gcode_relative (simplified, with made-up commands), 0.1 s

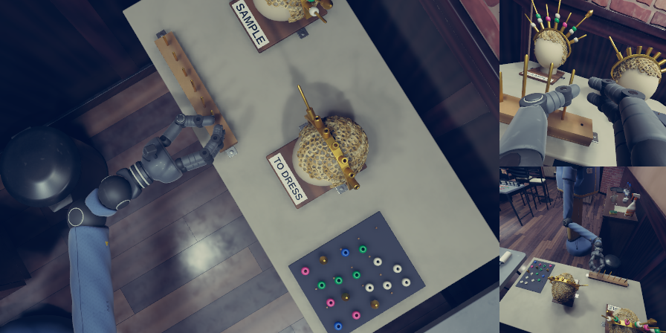R 800 -657 103, 55 -83 -1, -81 -54 24, 13, tips 0 -16 175, 15 19 178, -15 19 179. Base. Camera 574 -758 1520, 9 1 -100, -2 -100 -1

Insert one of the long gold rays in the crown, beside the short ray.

G91 G1 X-0.4 Y10.0 Z-10.0 A1.8 B-2.8 C0.2 S19.1
M100 (thumb) 0.0 -1.1 0.3
